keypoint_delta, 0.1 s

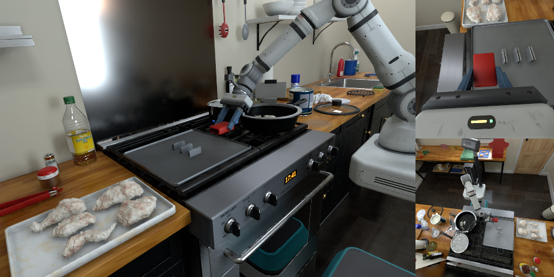R 41 272 855, -52 71 -48, -68 -1 73, 50. Base. Camera 1331, -2 35 94, 100 7 0

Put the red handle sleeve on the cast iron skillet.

R548467521495500506508501492
